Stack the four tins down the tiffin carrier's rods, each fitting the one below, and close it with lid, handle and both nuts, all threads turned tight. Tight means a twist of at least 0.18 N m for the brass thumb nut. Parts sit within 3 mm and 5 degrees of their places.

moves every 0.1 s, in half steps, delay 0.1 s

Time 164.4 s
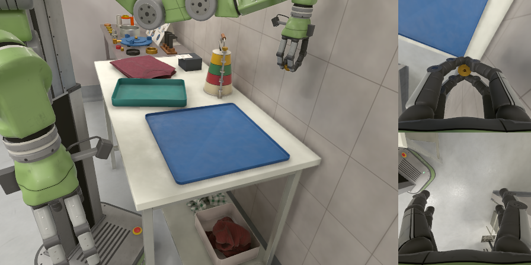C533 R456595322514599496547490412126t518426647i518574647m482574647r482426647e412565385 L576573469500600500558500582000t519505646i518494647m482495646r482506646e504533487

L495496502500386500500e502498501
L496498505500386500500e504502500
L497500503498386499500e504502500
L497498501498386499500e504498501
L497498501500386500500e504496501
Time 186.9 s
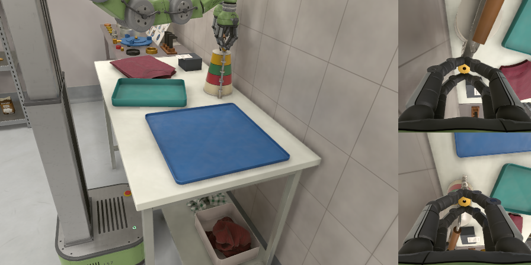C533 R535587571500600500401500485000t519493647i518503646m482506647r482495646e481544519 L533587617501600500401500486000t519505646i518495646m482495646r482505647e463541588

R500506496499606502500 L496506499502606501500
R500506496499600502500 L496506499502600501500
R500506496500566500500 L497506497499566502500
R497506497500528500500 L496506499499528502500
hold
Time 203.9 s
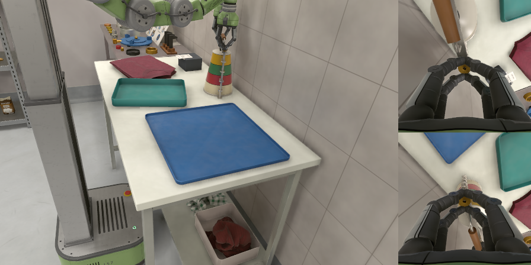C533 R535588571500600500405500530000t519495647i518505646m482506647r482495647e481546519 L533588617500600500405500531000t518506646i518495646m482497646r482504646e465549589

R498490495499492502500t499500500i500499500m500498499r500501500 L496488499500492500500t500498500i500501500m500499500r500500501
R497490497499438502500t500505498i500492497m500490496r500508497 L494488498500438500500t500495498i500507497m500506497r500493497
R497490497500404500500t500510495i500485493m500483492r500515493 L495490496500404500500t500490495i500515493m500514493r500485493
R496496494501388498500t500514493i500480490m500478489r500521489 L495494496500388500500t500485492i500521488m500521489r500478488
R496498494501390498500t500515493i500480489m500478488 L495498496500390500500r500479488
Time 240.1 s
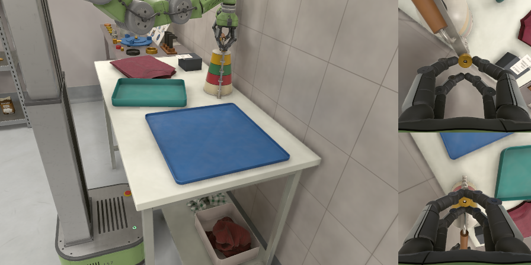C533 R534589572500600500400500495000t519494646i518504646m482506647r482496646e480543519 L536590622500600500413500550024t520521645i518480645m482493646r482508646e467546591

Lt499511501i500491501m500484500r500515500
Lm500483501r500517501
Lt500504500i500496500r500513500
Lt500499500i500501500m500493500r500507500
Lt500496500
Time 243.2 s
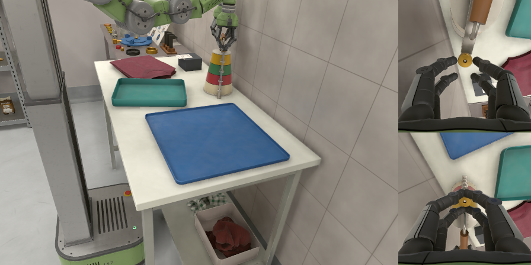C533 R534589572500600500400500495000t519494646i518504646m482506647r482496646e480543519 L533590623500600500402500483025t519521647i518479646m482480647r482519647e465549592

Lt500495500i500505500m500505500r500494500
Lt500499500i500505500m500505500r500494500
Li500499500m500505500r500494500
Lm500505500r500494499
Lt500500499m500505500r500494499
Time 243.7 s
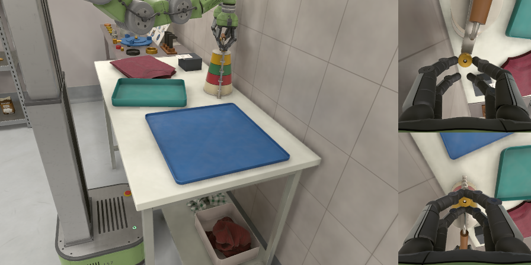C533 R534589572500600500400500495000t519494646i518504646m482506647r482496646e480543519 L533590623500600500402500483024t519520647i518480647m482487647r482511647e465549592

Lm500505500r500494500
Lm500505500
Lm500505500r500497500
Lt500498499i500505498m500504498r500496498
Lt500484494i500524490m500521488r500478487
Lt500472487i500539479m500536475r500463474
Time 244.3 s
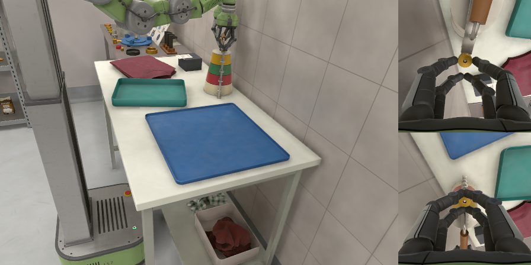C533 R534589572500600500400500495000t519494646i518504646m482506647r482496646e480543519 L533590623500600500402500483022t519520646i518481646m482493647r482505647e465549592

Lt500467482i500545471m500542466r500458465
Lm500541467
Lr500459466
Lm500541467
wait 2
L499496493500514500500
L501498492500528500500
L501498492500524500500
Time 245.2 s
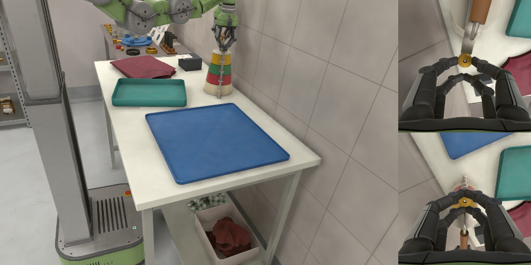C533 R534589572500600500400500495000t519494646i518504646m482506647r482496646e480543519 L533590623500600500401500489018t519517646i518483646m482494645r482503645e466549591

hold
hold
L499496493500516500500
L500496494500530500500
L501498492500524500500
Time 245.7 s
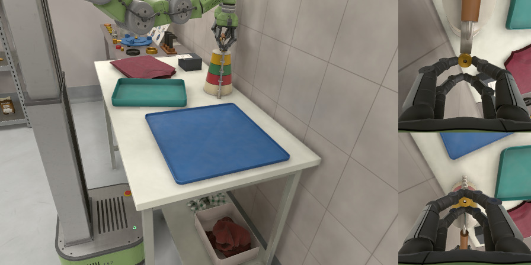C533 R534589572500600500400500495000t519494646i518504646m482506647r482496646e480543519 L534590623500600500400500502018t520518645i518483646m482494645r482503645e466548591

L499498493500512500500
hold
hold
L498496488498518499500
L501496487498530499500
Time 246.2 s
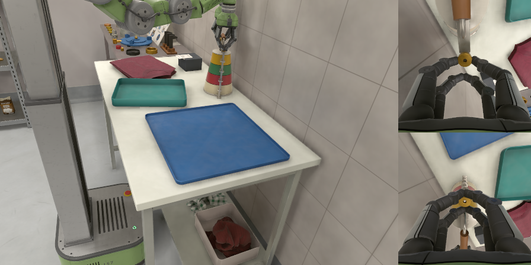C533 R534589572500600500400500495000t519494646i518504646m482506647r482496646e480543519 L534590623500600501401500510018t520518645i518483646m482494645r482503645e466548591

L501498487500526500500
hold
Lt498469482i501544471
Rt499516492 Li501544471
Li502544471
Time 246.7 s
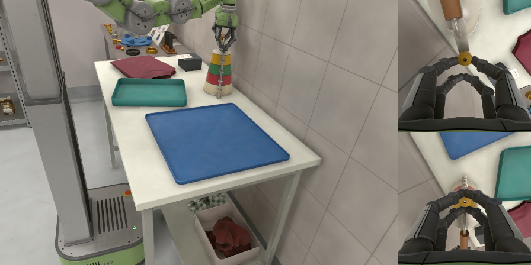C533 R534589572500600499400500495000t519494646i518504646m482506647r482496646e480543519 L535590623500600501403500523017t520517645i518483646m482494645r482503645e466547591

Rt499515493i500478489m500476487r500522489 Lt499477489i501533482m500532479r500469478
Rt500508496i500487493m500485492r500512493 Lt500493498i500511497m500510496r500490496
Rt500495499i500503499m500502498r500496499 Lt500501500i500500501m500499500r500501500
Rt500487501i500513501m500512500r500486501 Lt500501500i500499500m500499500r500501500
Ri500514501m500512500r500486501 Lt500501499i500499499m500499499r500501499
Ri500516502m500511501r500488502 L496498494t500501499i500498499m500499499r500501499
Rt500497500i500509501m500505500 Lt500506500i500494500m500492500r500508500
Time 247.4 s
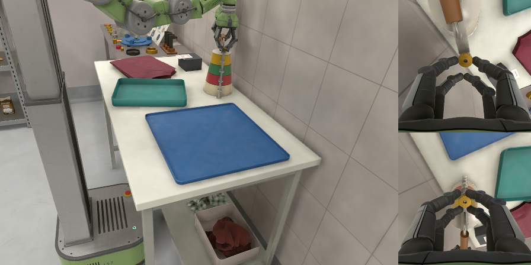C533 R534589572500600499400500495013t519484647i518513646m482514646r482486646e480543519 L535590622500600500403500524023t519520646i518481646m482491646r482506646e466547591

Ri500503500r500498500 Lt500510501i500491501m500484501r500516501
Ri500499500 Li500494500r500518501
Lt499503501i500498500
Lt499498500
Lt499496500m500498500
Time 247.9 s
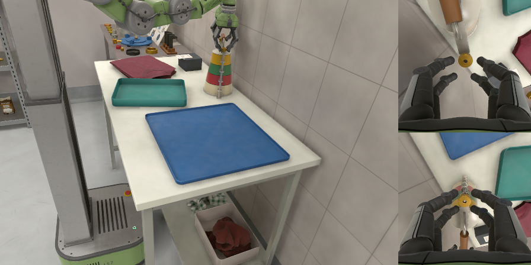C533 R534589572500600500400500495023t519481647i518520647m482519646r482481646e480543519 L535590622500600500403500524040t519530646i518474646m482477647r482522647e466547591

hold
Lt500498500
R498496495 L495494496
R498484495 L495478496
R500476494500504500500 L494466493500498500500t500497500i500503500m500504500r500497500
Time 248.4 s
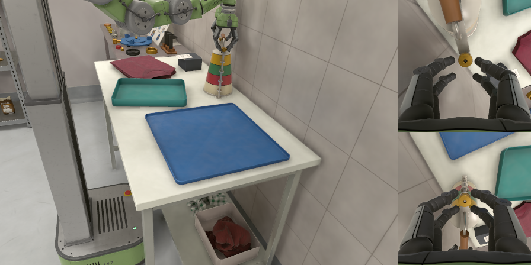C533 R534588572500600499400500495022t519481647i518519646m482519646r482481646e480543519 L535589622500600500403500524035t518526646i518474646m482475647r482525647e467547591

R510478485501516498500 L493474491500488500500t500496500i500504500m500505500r500495500
R519486475501536498500 L491490485500480500500t500496500i500504500m500505500
R515492480500568500500 L490498481500476500500t500496500i500504500m500505500r500495500
R506496490500592500500 L490498481500474500500t500496500i500504500m500505500r500495500
R500500496500604500500 L490498483500474500500t500496500i500504500m500505500r500495500
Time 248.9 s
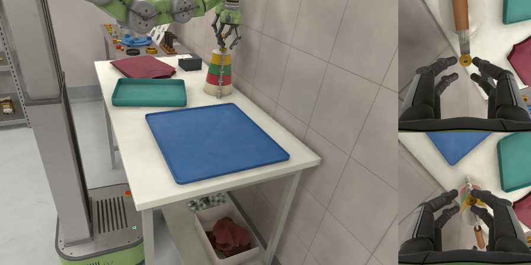C533 R537585569500600500405500530022t519481647i518519646m482519646r482481646e482542518 L534586620500600500400500510025t518520646i518479646m482481647r482520647e467547590

R497500497500604500500 L491496485500474500500t500496500i500504500m500505500r500495500
R495498496500606500500 L492498488499474502500t500496500i500504500m500505500r500495500
R495498496500606500500t500496500i500503500m500503500r500496500 L494496493500474500500t500496500i500504500m500505500r500495500
R495498496500606500500t500491500i500509500m500509500r500491500 L493496495500474500500t500496500i500504500m500505500r500495500
R497496497500604500500 L493498495500474500500t500496500i500504500m500505500r500495500
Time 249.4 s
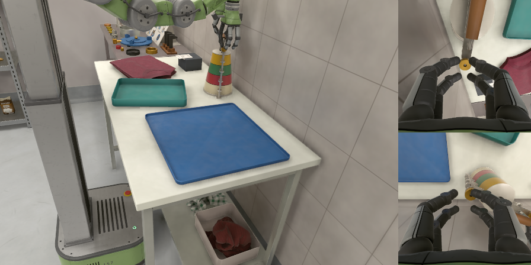C533 R537586569500600500478500598028t519477647i518522647m482522646r482478647e483546519 L534586618500600500401500484012t518514646i518485646m482488647r482512647e466549589

R497498497501604498500 L495498496500476500500t500496500i500504500m500505500r500495500
R498498495501600498500 L494498498500478500500t500496500i500504500m500505500r500495500
R495500496500576500500i500505501 L494500498500486500500t500496500i500504500m500505500r500495500
R497500497500552500500 L494504498t500496500i500505500
R497500497500542500500i500501500 Lt500496500i500505500
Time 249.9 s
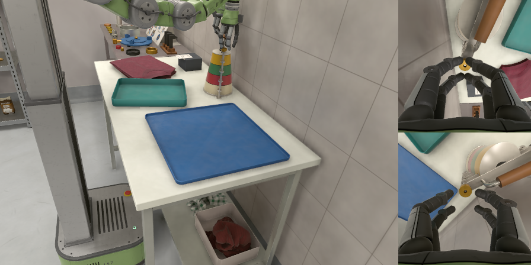C533 R537586569500600500548500588040t519472647i518528647m482528646r482472647e483548519 L534586618500600500405500469001t518508646i518490646m482493647r482507647e466549589

R496500494500536500500 Lt500497500i500505500
R496498494500522500500 Lt500498499i500503498m500506497r500494497
Lt500496498i500505497m500508496r500492496
hold
Li500505498
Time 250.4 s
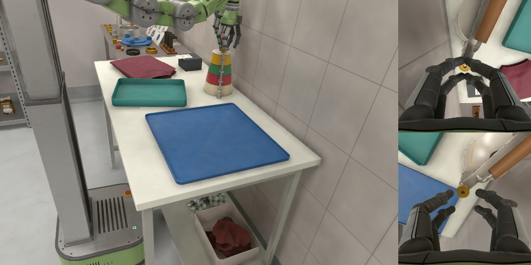C533 R537586569500600500565500576040t519472647i518528647m482528646r482472647e483549519 L534587618500600500405500469000t518506646i518493646m482494647r482506647e466550589

Lm500507497r500493497
hold
L493498495m500506497
Lr500494497
hold
Lt500497499
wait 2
R494500493 Lm500505497
R495502491 L494498493r500495497
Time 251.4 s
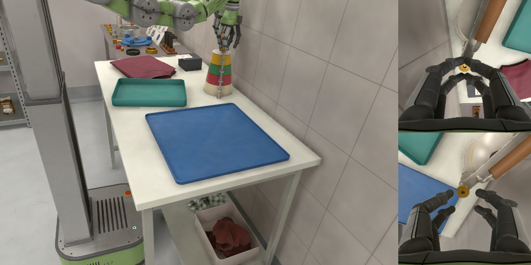C533 R537586569500600500565500576040t519472647i518528647m482528646r482472647e483549519 L534587618500600500405500469000t518506646i518493646m482494647r482506647e466550589

R496506490 L494502493
R497510492 L496506494m500505498r500495498
R496512494 L495508496i500504498r500495498
R495510496 L495508496
R497506497 Lt500492496i500512495m500513494r500487494
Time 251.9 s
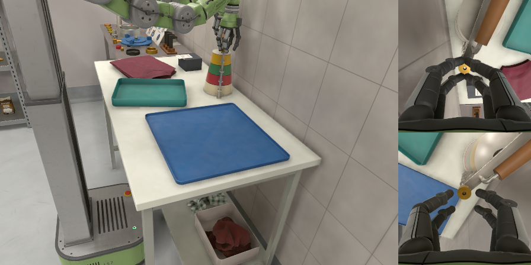C533 R537589568500600500565500576040t519472647i518528647m482528646r482472647e483551519 L534588617500600500405500469000t518505646i518493646m482494646r482506646e466551589

L494506498t500487493i500520490m500521489r500479489
Lt500485492i500522488m500524487r500477487
R498498495 Lr500477487
hold
hold
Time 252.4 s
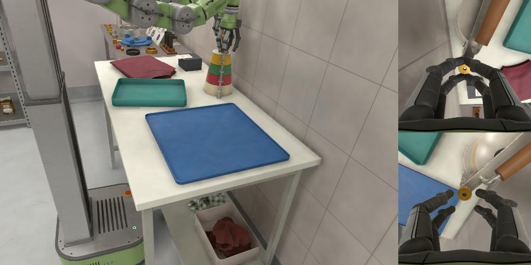C533 R537590568500600500565500576040t519472647i518528647m482528646r482472647e483551519 L534589617500600500405500469000t519504646i518494646m482495646r482505646e466551589

Rt500501500 Lr500476488
R497500497i500498500m500499500r500501500 Lm500524488
Rt500508498i500489497m500489497r500511497
R497500497t500502500i500498500m500498500r500502500 Lm500524487r500476487
Rt500504500i500496500m500496500r500504500
Rt500503501i500498502m500498502r500502502
Rm500497501
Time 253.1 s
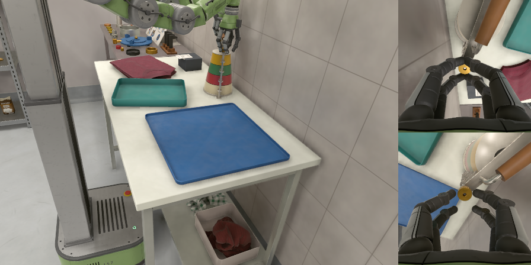C533 R537590568500600500565500576030t519477646i518523646m482523646r482477646e483552519 L534589617500600500405500469000t519504646i518494646m482495647r482505647e466551589

Rt500504500i500496500m500496500r500504500
Rt500505500i500494500m500495500r500506500
Rt500505500i500494500m500495500r500506500
Rt500499500i500499500m500495500r500505500
Rm500495500r500506500
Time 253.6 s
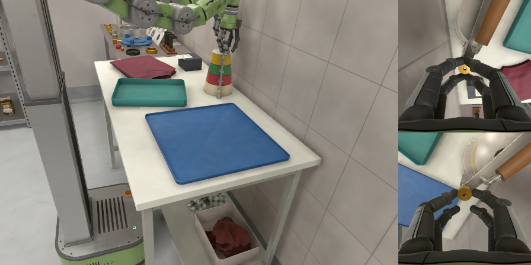C533 R537590568500600500565500576022t519482647i518520648m482517647r482484647e483552519 L534588617500600500405500469000t519504646i518494646m482495647r482505647e466551589

Rm500495500r500506500
Rm500495500r500506500
Rt500501500m500495500r500506500
Rm500495500r500506500
Rm500495500
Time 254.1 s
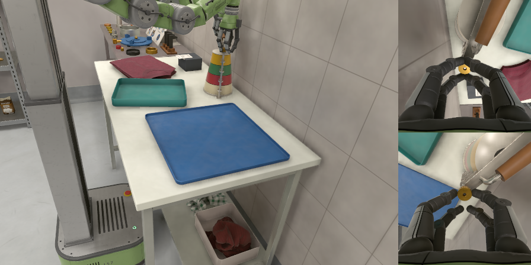C533 R537590568500600500565500576024t519480647i518520647m482510647r482492647e483552519 L534589617500600500405500469000t519504646i518494646m482495647r482505647e466551589

Rt500503499i500495498m500496498r500504498
Rt500516493i500476490m500479488r500522487
Rt500528486i500460478m500464475r500536473
Rt500533481i500454469m500459466r500542464
Rm500459468r500541466
Ri500455470
